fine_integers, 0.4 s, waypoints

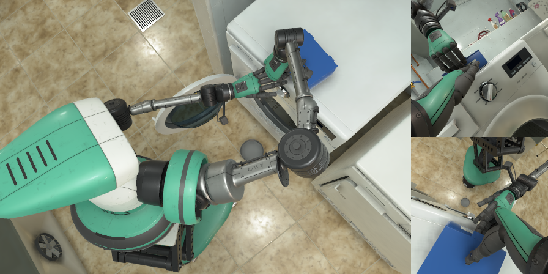R 491 -449 897, 31 -44 -84, -48 69 -54, 37, tips 14 -12 123, 20 38 112, 5 41 112, -10 42 111, -27 67 109. L 460 -390 798, 23 -66 -71, -24 67 -70, 27, tips 56 -104 74, 27 -141 101, 4 -151 106, -18 -145 98, -40 -123 85. Camera 42 -378 1904, 20 17 -97, 13 -98 -15
49124,-44937,89666,-8545,27275,-7961,3698,1380,-1229,12285,1991,3797,11155,500,4141,11193,-1031,4229,11103,-2742,6727,10927,46047,-38978,79753,-4700,27535,-11343,2690,5554,-10368,7398,2653,-14058,10065,433,-15059,10571,-1786,-14472,9751,-4021,-12307,8478

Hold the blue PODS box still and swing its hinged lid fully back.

49096,-44868,89727,-8547,27294,-7932,3691,1381,-1243,12319,1988,3839,11153,500,4131,11191,-1031,4220,11101,-2792,6733,10876,46035,-39262,79998,-4704,27521,-11353,2717,5556,-10370,7390,2694,-14331,9704,414,-15407,10118,-1779,-14473,9751,-4008,-12258,8542
